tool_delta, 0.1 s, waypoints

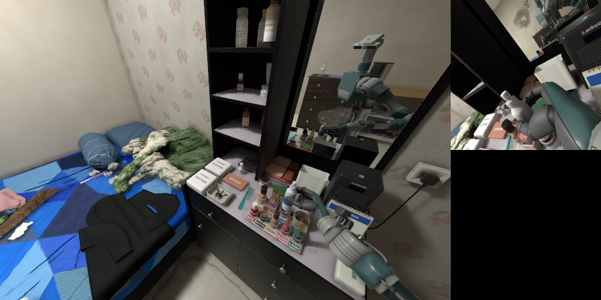R 261 483 394, -72 26 64, 66 -2 75, 31, tips 16 25 124, 23 72 124, 6 70 126, -10 43 56, -22 42 51. Base. Head -15 34. Camera 887, 0 56 83, 100 0 0

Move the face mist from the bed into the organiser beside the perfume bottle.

R500501500500500500485t502531489i500491498m499478491r500500500l501499500 B500500500 E498500
